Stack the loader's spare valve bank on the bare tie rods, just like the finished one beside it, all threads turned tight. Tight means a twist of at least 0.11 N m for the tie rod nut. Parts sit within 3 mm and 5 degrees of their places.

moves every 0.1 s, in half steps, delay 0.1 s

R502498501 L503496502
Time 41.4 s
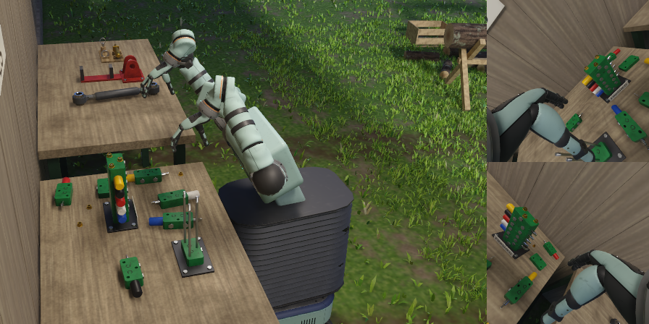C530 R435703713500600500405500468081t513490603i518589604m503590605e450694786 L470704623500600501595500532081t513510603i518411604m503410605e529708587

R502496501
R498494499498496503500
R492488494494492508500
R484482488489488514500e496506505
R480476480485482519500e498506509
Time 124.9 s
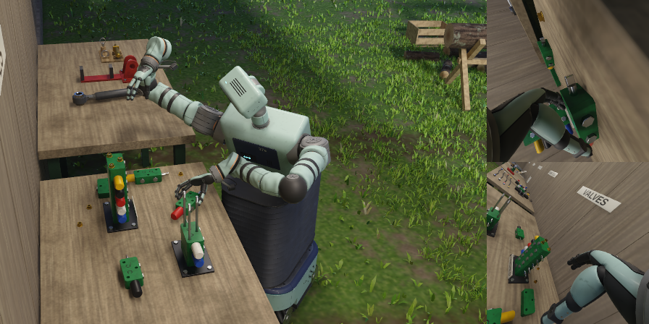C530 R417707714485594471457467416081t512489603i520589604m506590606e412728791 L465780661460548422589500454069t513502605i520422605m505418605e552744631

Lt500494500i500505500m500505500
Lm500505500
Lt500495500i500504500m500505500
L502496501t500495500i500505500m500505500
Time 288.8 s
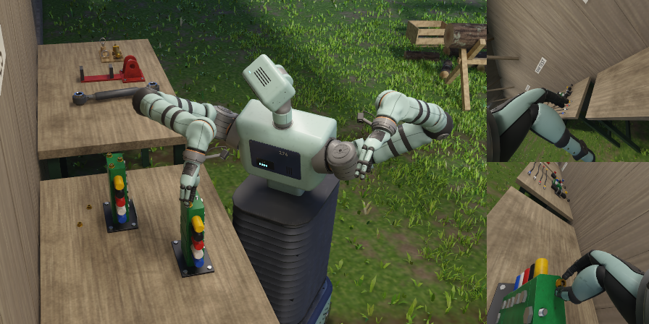C530 R473729585497600500465499406008t511525605i515554605m505538559e433688664 L588687567485594470543533584081t513511603i520412605m505410605e658686640

Rt496507499i505494499
Rt504509499i499491498
Rt509512498i495488497
Rt511508499
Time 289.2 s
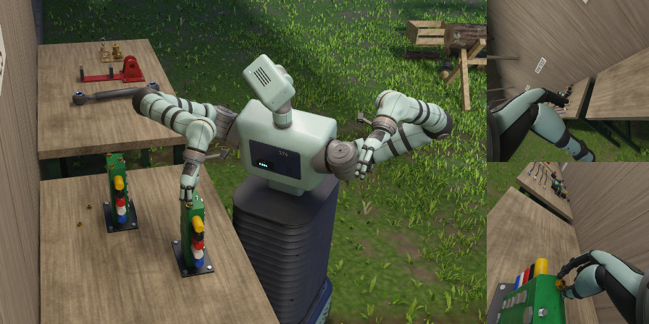C530 R473729585497600500465499406000t503532605i523547605m505538559e433688664 L588687567485594470543533584081t513511603i520412605m505410605e658686640

Ri496493497
hold
Rt509508497i496492496
Rt509509497i496491496
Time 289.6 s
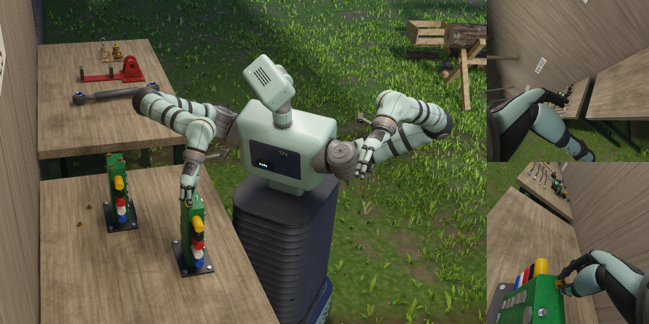C530 R472729585497600500465499406000t507532605i520547605m505538559e433688664 L588687567485594470543533584081t513511603i520412605m505410605e658686640

Rt509510496
Ri497490496
Rt508512496i498489496
Rt507513496
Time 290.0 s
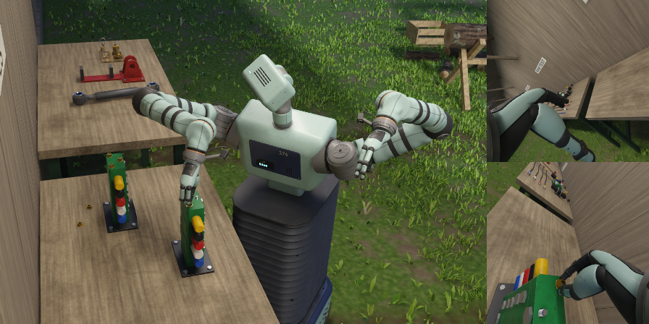C530 R472729585497600500465499406001t510530605i516549605m505538559e433688664 L588687567485594470543533584081t513511603i520412605m505410605e658686640

Rt502500500i498500500
Rt501498500i499503500
Rt501496500i500505500
Rt500497499
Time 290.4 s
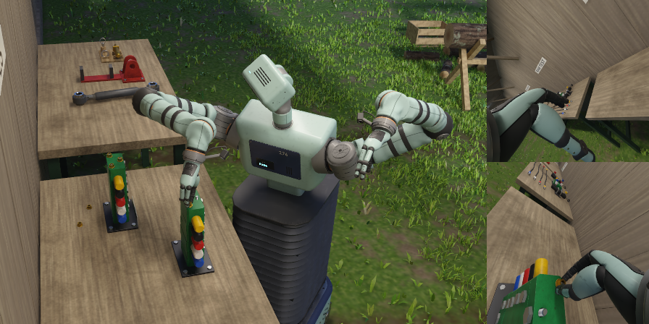C530 R473729585497600500465499406004t513528605i513551606m505538559e433688664 L588687567485594470543533584081t513511603i520412605m505410605e658686640

Rt495498500i504502500
Rt490501500i508498500
Rt489504500i510495500
Rt493506499i507494499
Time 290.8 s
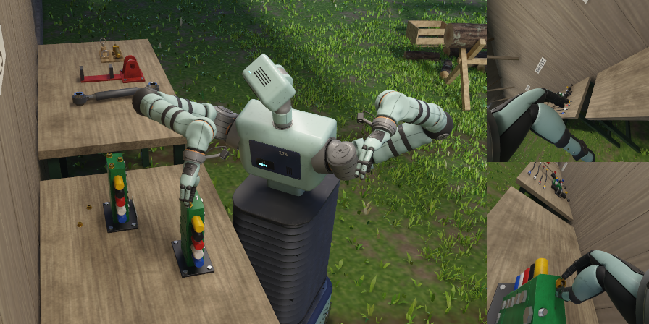C530 R473729585497600500465499406008t509525605i517554606m505538559e433688664 L588687567485594470543533584081t513511603i520412605m505410605e658686640

Rt501509499i501492498
Rt507511499i496489497
Rt510512498i495488496
Rt510507499i496492498
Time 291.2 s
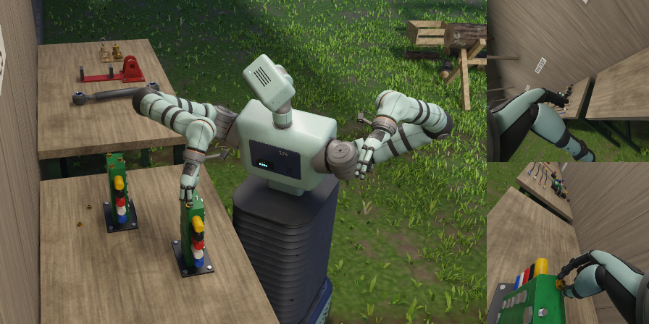C530 R473729585497600500465499406000t504533605i522546604m505538559e433688664 L588687567485594470543533584081t513511603i520412605m505410605e658686640

hold
Rt510507498i496492497
hold
Rt509510497i496491496
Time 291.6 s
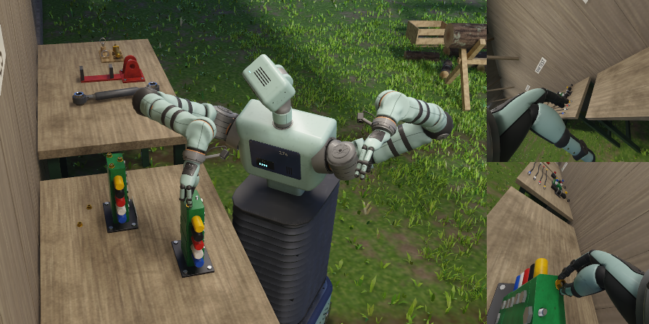C530 R472729585497600500465499406000t507532605i520547606m505538559e433688664 L588687567485594470543533584081t513511603i520412605m505410605e658686640

Rt509511496
hold
Rt508512495i498489495
hold
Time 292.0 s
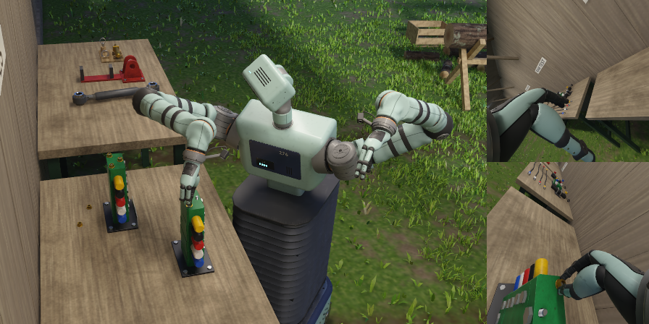C530 R473729585497600500465499406001t510530605i516549606m505538559e433688664 L588687567485594470543533584081t513511603i520412605m505410605e658686640

Rt503499500i498501500
Rt502496500i500504500
R501498503t501496500i500505500
Rt497497500i503503500
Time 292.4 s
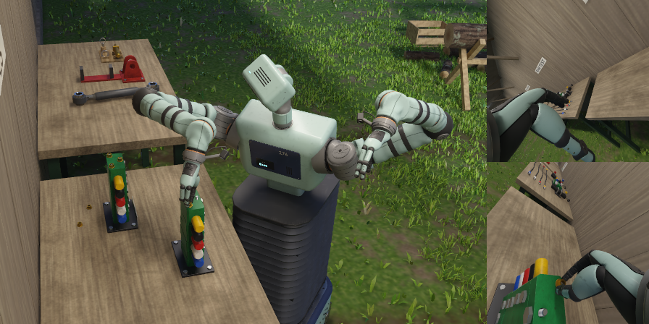C530 R472729585497600500465499406004t513528605i513551606m505538559e433688664 L588687567485594470543533584081t513511603i520412605m505410605e658686640

Rt492500500i507500500
Rt489503500i509497500
Rt490505500i508495500
Rt497507499i503493499
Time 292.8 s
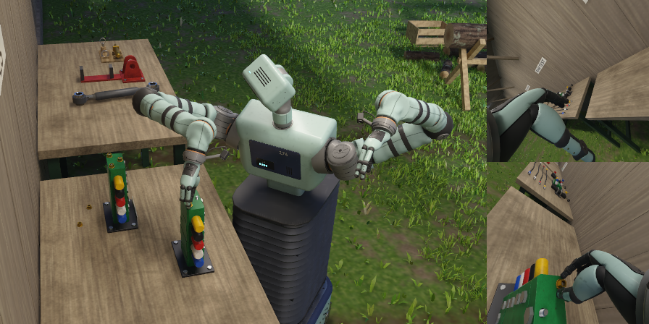C530 R473729585497600500465499406007t507526605i519553606m505538559e433688664 L588687567485594470543533584081t513511603i520412605m505410605e658686640

Rt505510499i498490498
Rt510513498i495488496
Rt511508499i495492497
hold
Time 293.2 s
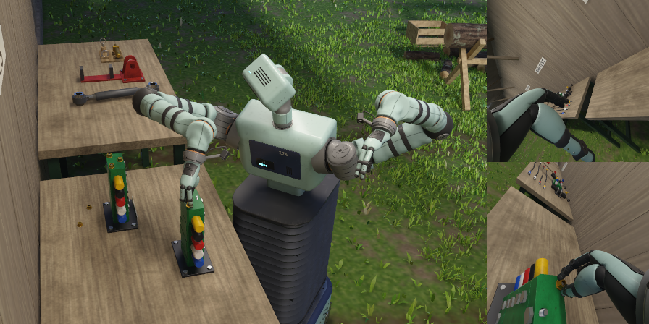C530 R473729585497600500465499406000t504533605i522545605m505538559e433688664 L588687567485594470543533584081t513511603i520412605m505410605e658686640

hold
Rt509509497
Rt509510496i497491496
Rt509511496
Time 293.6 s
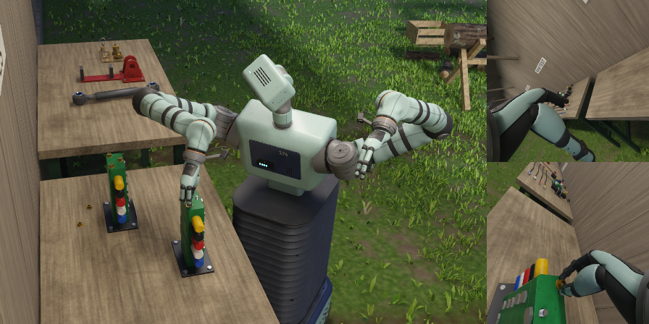C530 R473729585497600500465499406000t507531605i519547605m505538559e433688664 L588687567485594470543533584081t513511603i520412605m505410605e658686640

Ri497490496
Rt508512496
hold
Rt503500500i498501500
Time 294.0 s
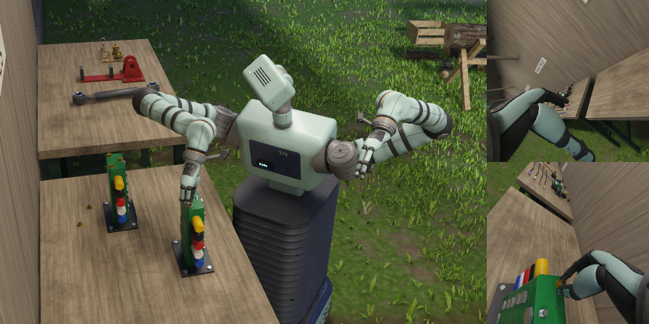C530 R473729585497600500465499406002t511529605i515549605m505538559e433688664 L588687567485594470543533584081t513511603i520412605m505410605e658686640

Rt502497500i498503500
Rt502496500i499505500
Rt499497499i501503499
Rt494499500i505501500
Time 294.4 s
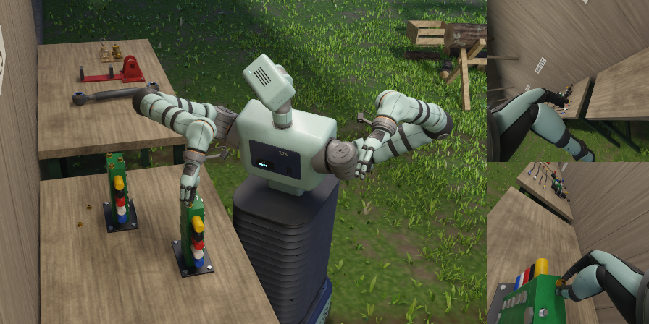C530 R473729585497600500465499406006t513527605i513552606m505538559e433688664 L588687567485594470543533584081t513511603i520412605m505410605e658686640

Rt490502500i509498500
Rt490505500i510496500
Rt495506499i506494499
Rt502509499i500492498
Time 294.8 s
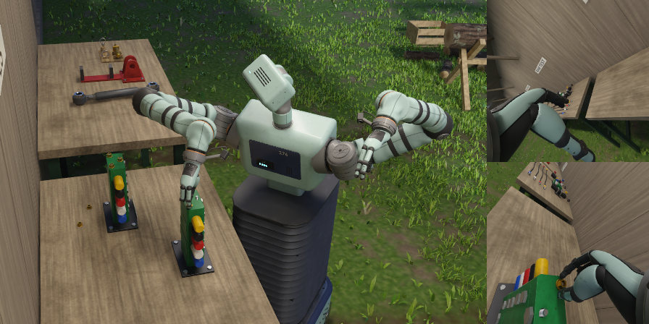C530 R473729585497600500465499406005t504527605i521552605m505538559e433688664 L588687567485594470543533584081t513511603i520412605m505410605e658686640

Rt508511498i495489497
Rt509512498i494488497
Rt510507499i496493498
Rt510507499
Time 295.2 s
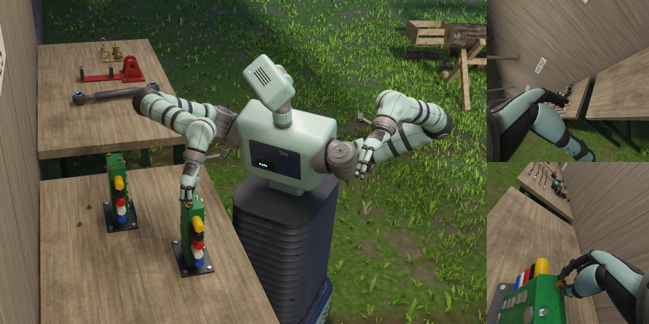C530 R473729585497600500465499406000t505533605i521546605m505538559e433688664 L588687567485594470543533584081t513511603i520412605m505410605e658686640

Rt510508498i497492497
Rt510510497i497492496
Ri496491496
Rt509511496
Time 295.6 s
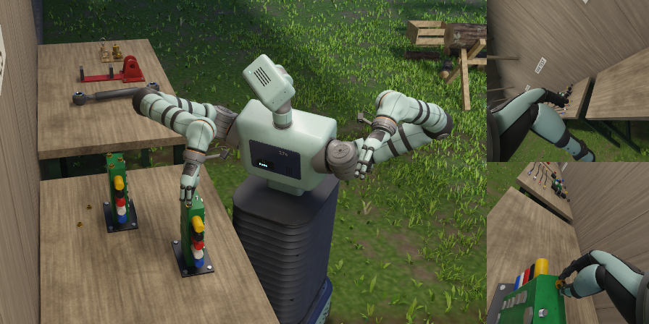C530 R473729585497600500465499406000t507531605i519547606m505538559e433688664 L588687567485594470543533584081t513511603i520412605m505410605e658686640

hold
Rt507513495
hold
Rt502499500i498502500
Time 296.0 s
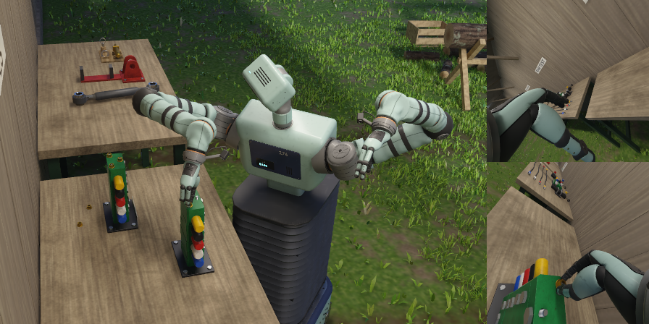C530 R473729585497600500465499406002t512529605i515549606m505538559e433688664 L588687567485594470543533584081t513511603i520412605m505410605e658686640

Rt502496500i498505500
Rt501496500
Rt496497500i503503500
Rt491501500i508499500
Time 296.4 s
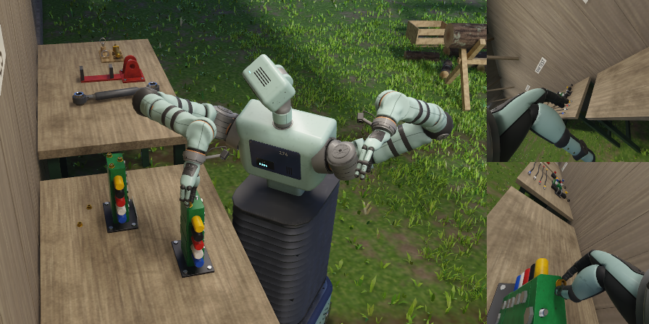C530 R473729585497600500465499406006t513526605i513553606m505538559e433688664 L588687567485594470543533584081t513511603i520412605m505410605e658686640

Rt489504500i510496500
Rt492506499i507495499
Rt499508499i502493499
Rt506510499i497490498
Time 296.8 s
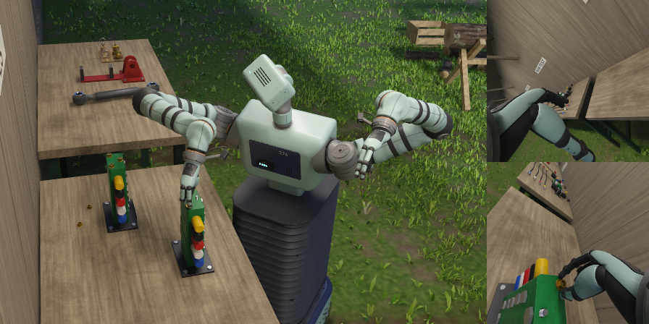C530 R473729585497600500465499406003t503528605i522551605m505538559e433688664 L588687567485594470543533584081t513511603i520412605m505410605e658686640

Rt510512498i495488496
Rt511507499i496492497
hold
Rt510507498i496493497
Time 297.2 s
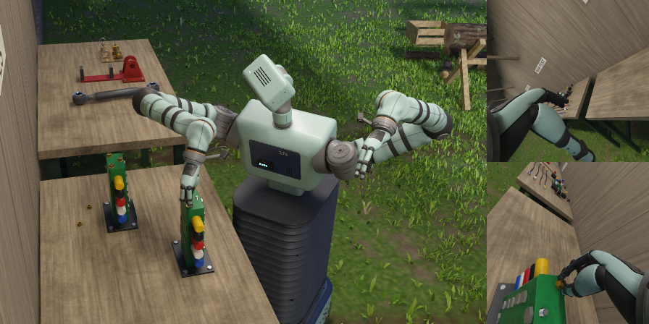C530 R473729585497600500465499406000t505533605i521546605m505538559e433688664 L588687567485594470543533584081t513511603i520412605m505410605e658686640

Rt510509497
Rt509510497i496491496
Rt509511496
Rt508512496
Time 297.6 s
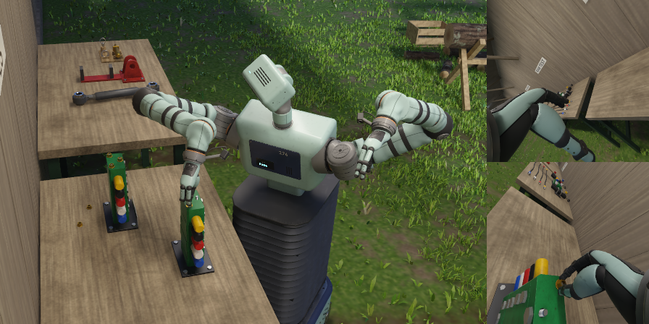C530 R473729585497600500465499406001t508530605i517549606m505538559e433688664 L588687567485594470543533584081t513511603i520412605m505410605e658686640

hold
hold
Rt502500500i498501500
Rt502496500i498504500
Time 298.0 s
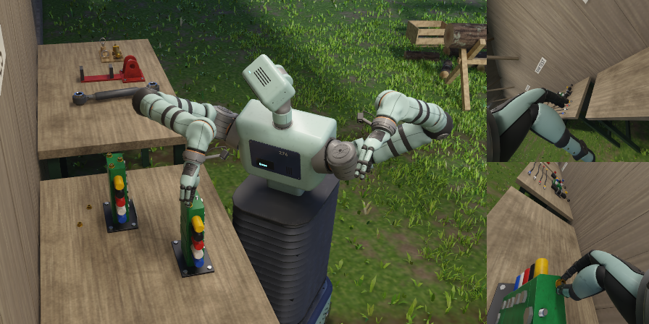C530 R473729585497600500465499406002t512529605i515550606m505538559e433688664 L588687567485594470543533584081t513511603i520412605m505410605e658686640

Rt502495500i498505500
Rt499497499i502503499
Rt493500500i506501500
Rt489503500i509497500
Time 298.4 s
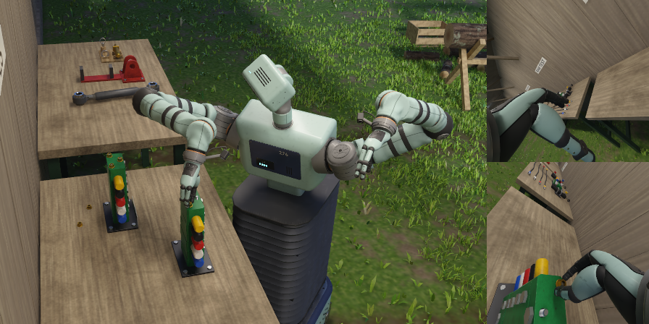C530 R473729585497600500465499406008t513525605i513554605m505538559e433688664 L588687567485594470543533584081t513511603i520412605m505410605e658686640

Rt490505500i509495500
Rt496507499i505494499
Rt504510499i499491498
Rt509512498i495488497
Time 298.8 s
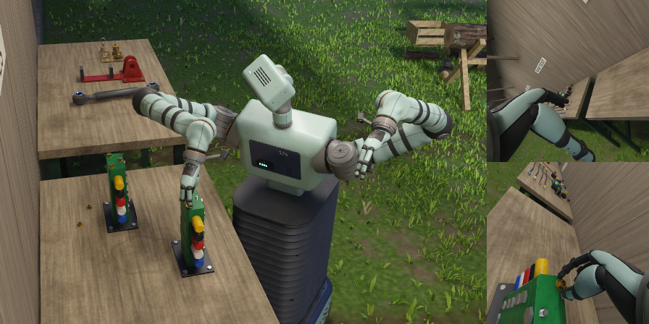C530 R473729585497600500465499406002t502529605i523550605m505538559e433688664 L588687567485594470543533584081t513511603i520412605m505410605e658686640

Rt511508499i495491498
R499498502
hold
Rt509509497i496492496
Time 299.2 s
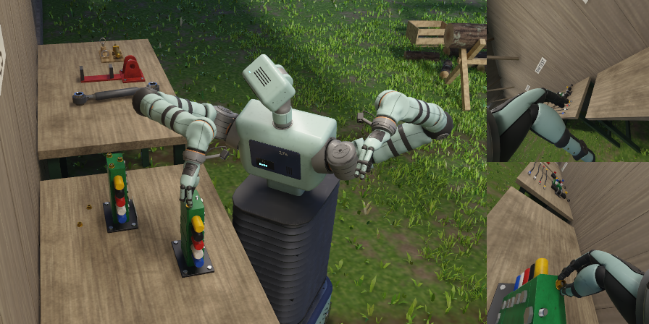C530 R473729585497600500465499406000t506532605i520547606m505538559e433688664 L588687567485594470543533584081t513511603i520412605m505410605e658686640

Rt509510497
Rt509511496i496491495
Ri498490496
Ri499489496
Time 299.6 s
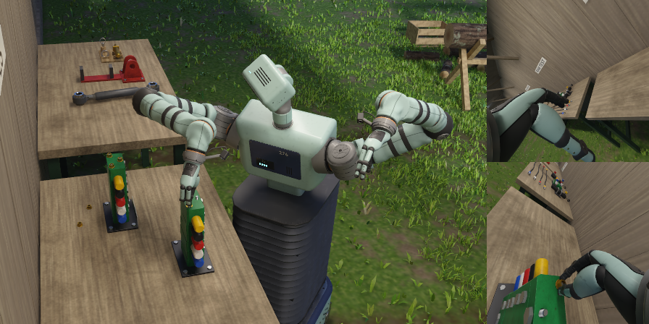C530 R473729585497600500465499406001t509530605i516549605m505538559e433688664 L588687567485594470543533584081t513511603i520412605m505410605e658686640

Rt507513495
Rt503500500i499500500
Rt502498500i499503500
Rt501496500i498505500
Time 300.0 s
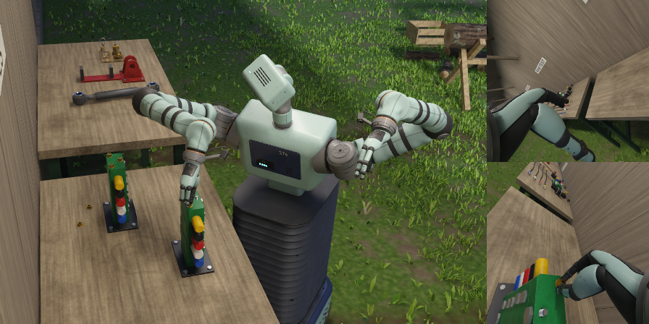C530 R472729585497600500465499406002t513529605i514550606m505538559e433688664 L588687567485594470543533584081t513511603i520412605m505410605e658686640

Rt500497499i500504499
Rt495498500i504502500
Rt491501500i509498500
Rt489504500i510496500
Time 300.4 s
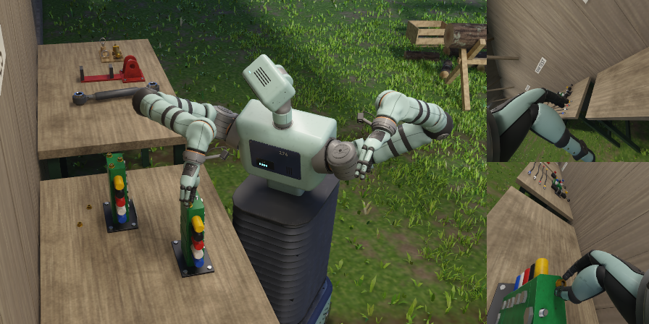C530 R473729585497600500465499406008t512525605i514554605m505538559e433688664 L588687567485594470543533584081t513511603i520412605m505410605e658686640

Rt493506500i507494500
Rt500509499i500492499
Rt507512498i495489497
Rt510512498i494488496
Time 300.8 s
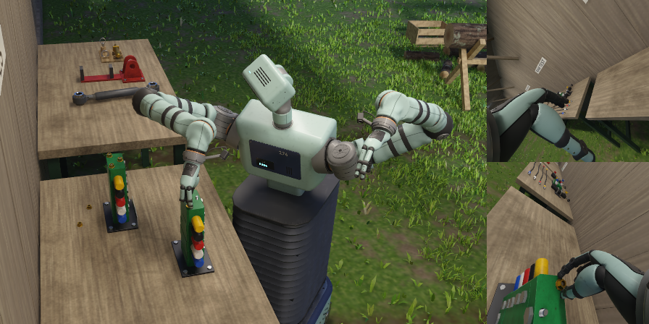C530 R473729585497600500465499406000t503530605i523548605m505538559e433688664 L588687567485594470543533584081t513511603i520412605m505410605e658686640

Rt510507499i496493498
Rt510507499
Rt510508498i497492497
Rt509509497i497491496
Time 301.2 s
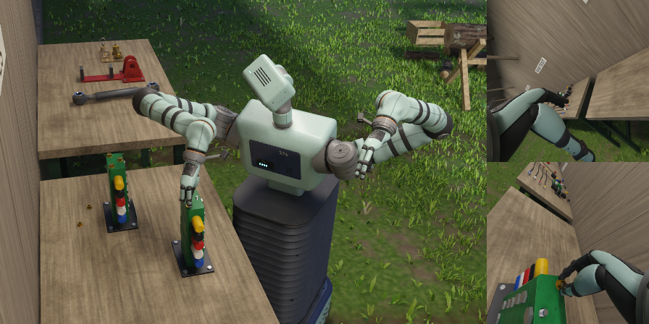C530 R473729585497600500465499406000t506531605i519547606m505538559e433688664 L588687567485594470543533584081t513511603i520412605m505410605e658686640

Rt509510496
Rt509512496
Ri498489496
Rt507513496
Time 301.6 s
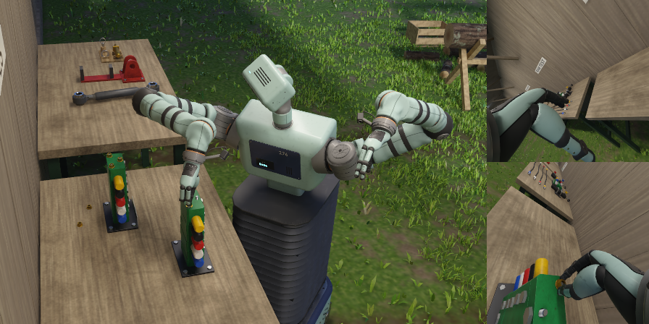C530 R472729585497600500465499406001t510530605i517549606m505538559e433688664 L588687567485594470543533584081t513511603i520412605m505410605e658686640

Rt506513495
Rt501499499i499501499
Rt501496499i499504499
Rt501496500i500505500
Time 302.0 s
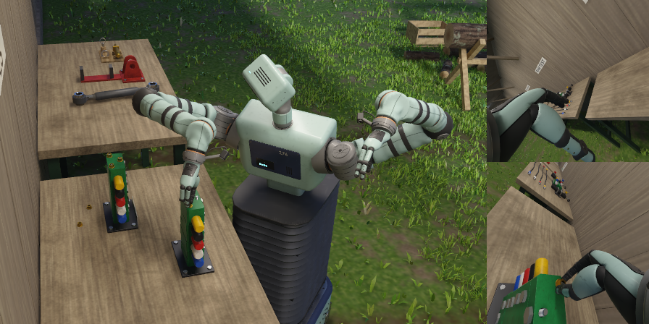C530 R472729585497600500465499406003t513529605i513550606m505538559e433688664 L588687567485594470543533584081t513511603i520412605m505410605e658686640

Rt498497500i503503500
Rt492500500i507500500
Rt489504500i510497500
Rt490505500i508495500
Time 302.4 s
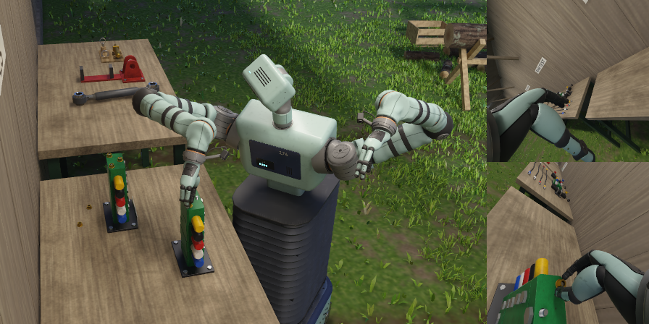C530 R473729585497600500465499406008t511525605i516554605m505538559e433688664 L588687567485594470543533584081t513511603i520412605m505410605e658686640

Rt497507500i503494500
Rt505510499i497490498
Rt510513498i495488496
Rt511508499i496492497
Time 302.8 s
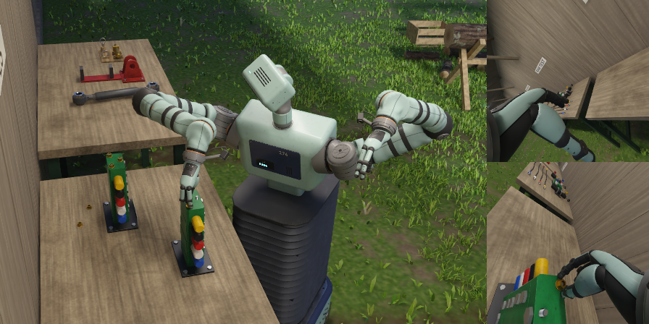C530 R473729585497600500465499406000t503532605i522547605m505538559e433688664 L588687567485594470543533584081t513511603i520412605m505410605e658686640

hold
Rt510507498i496493497
Rt509509497
Rt509510496i496491496
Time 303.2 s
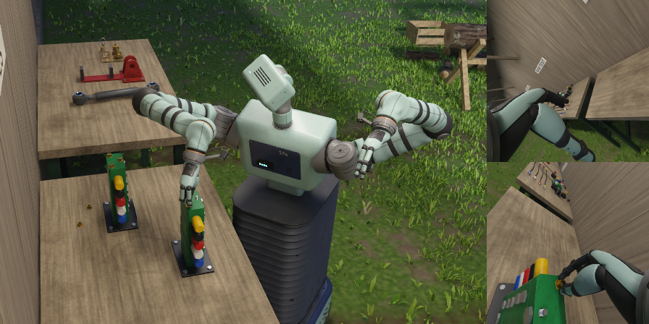C530 R472729585497600500465499406000t507531605i520547605m505538559e433688664 L588687567485594470543533584081t513511603i520412605m505410605e658686640

Rt509511496
Ri498490496
Rt508513496i499489496
hold
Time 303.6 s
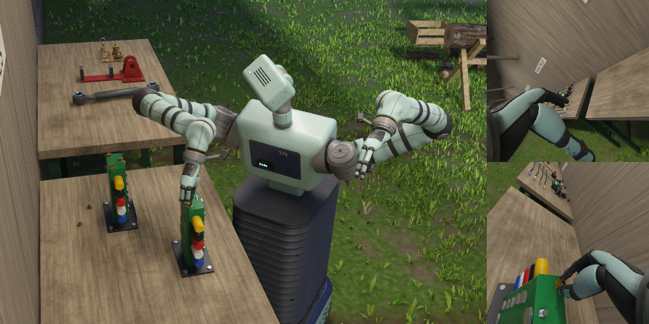C530 R473729585497600500465499406001t510529605i515549605m505538559e433688664 L588687567485594470543533584081t513511603i520412605m505410605e658686640

Rt503500500i499501500
Rt502497500i499503500
Rt501496500i499505500
Rt499497499i501503499
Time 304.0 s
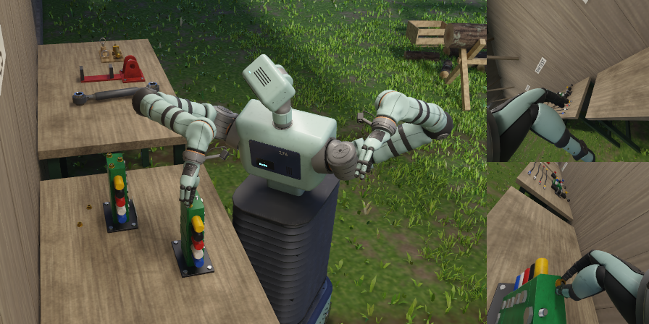C530 R473729585497600500465499406004t513528605i513551606m505538559e433688664 L588687567485594470543533584081t513511603i520412605m505410605e658686640

Rt494499499i505501499
Rt490502500i509498500
Rt489505500i509496500
Rt494506500i505495500
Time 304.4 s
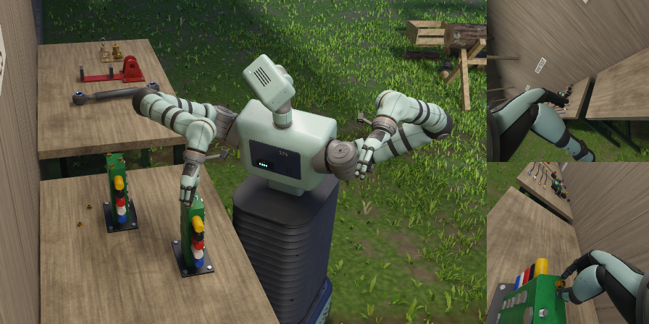C530 R473729585497600500465499406007t508526605i518553605m505538559e433688664 L588687567485594470543533584081t513511603i520412605m505410605e658686640

Rt502509499i500492499
Rt508512498i495489497
Rt510512498i495488497
Rt510507499i496493498
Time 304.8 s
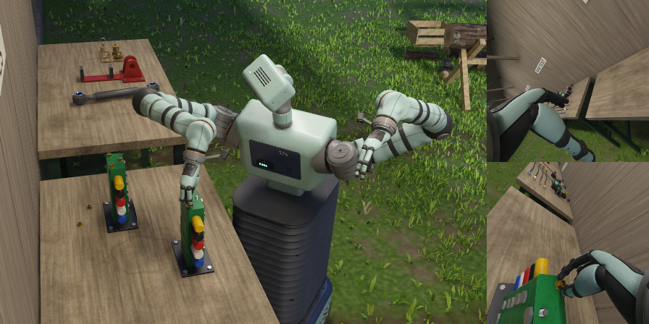C530 R473729585497600500465499406000t504533605i522546605m505538559e433688664 L588687567485594470543533584081t513511603i520412605m505410605e658686640

hold
Rt510508498i497492496
Rt510509497i497491496
Rt510510496
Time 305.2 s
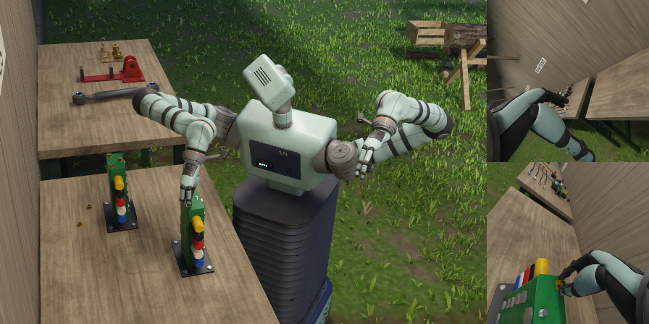C530 R473729585497600500465499406000t507531605i519547606m505538559e433688664 L588687567485594470543533584081t513511603i520412605m505410605e658686640

Rt509511496i497490496
Rt508512496
Rt507513496
hold
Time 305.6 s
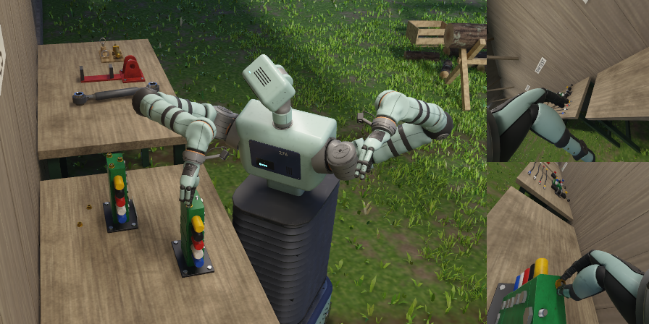C530 R472729585497600500465499406002t511529605i515549606m505538559e433688664 L588687567485594470543533584081t513511603i520412605m505410605e658686640

Rt502499500i499502500
Rt502496500i499505500
Rt501496499
Rt497498499i503503499
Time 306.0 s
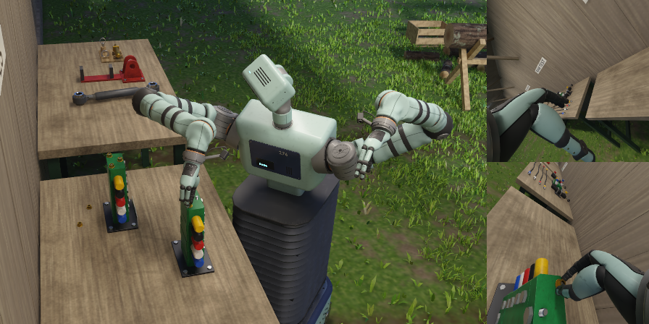C530 R473729585497600500465499406005t513527605i513551606m505538559e433688664 L588687567485594470543533584081t513511603i520412605m505410605e658686640

Rt491501500i507500500
Rt489504500i510496500
Rt492506500i508495500
Rt499508499i502493499
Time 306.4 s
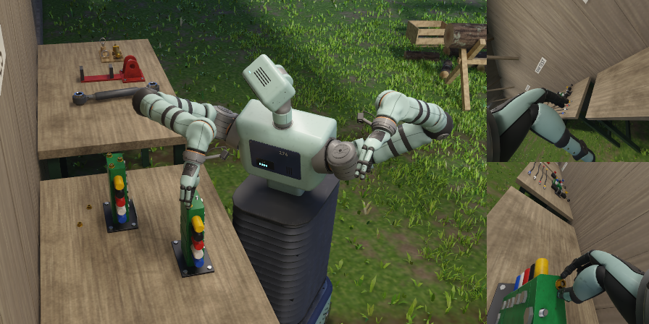C530 R473729585497600500465499406006t506526605i520553606m505538559e433688664 L588687567485594470543533584081t513511603i520412605m505410605e658686640

Rt506510499i496490498
Rt509512498i494488496
Rt511507499i496492497
Rt510507499
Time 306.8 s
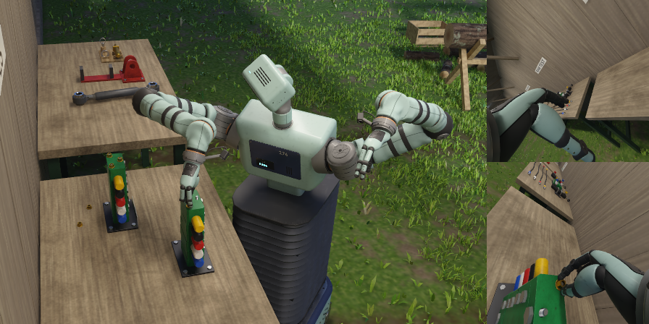C530 R473729585497600500465499406000t504533605i521546605m505538559e433688664 L588687567485594470543533584081t513511603i520412605m505410605e658686640

Rt510507498i497492497
Rt510509497
R501498503i496491496
Rt509511496
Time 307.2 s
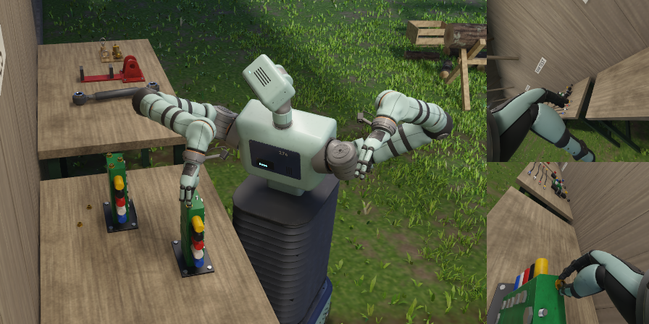C530 R472729585497600500465499406000t507531605i519548606m505538559e433688664 L588687567485594470543533584081t513511603i520412605m505410605e658686640

hold
Rt507513496i499489496
hold
Rt503499500i499501500
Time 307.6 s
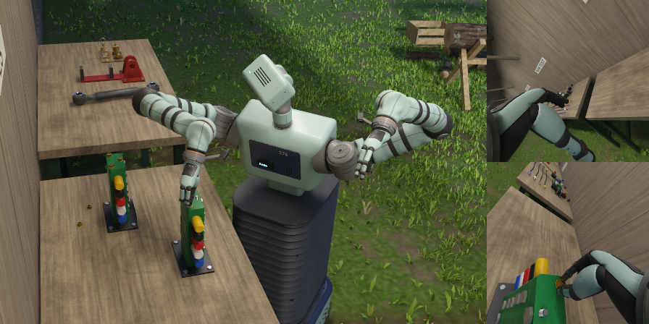C530 R472729585497600500465499406002t511529605i514549605m505538559e433688664 L588687567485594470543533584081t513511603i520412605m505410605e658686640

Rt502496500i499504500
Rt501496500i499505500
Rt498497499i502503499
Rt493500500i506501500
